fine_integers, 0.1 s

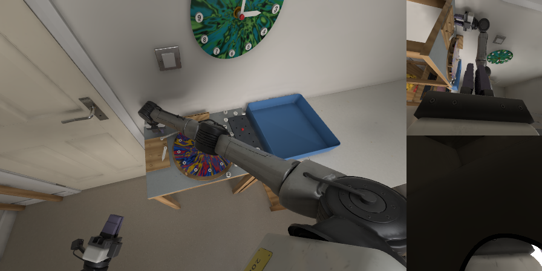R 697 -175 6, 7 -6 -100, -62 -79 0, 21. L 418 164 118, 57 -82 2, -1 1 100, 8. Base. Head -43 59. Camera 209 -46 692, 37 -35 -86, -69 -73 0
69673,-17455,572,29339,-10177,1290,2132,41843,16351,11780,15015,4652,4749,798,0,0,0,-7576,10378

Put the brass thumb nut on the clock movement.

69462,-17532,1772,29342,-10175,1305,1856,41842,16352,11781,15016,4653,4749,899,2,3,2,-7587,10371
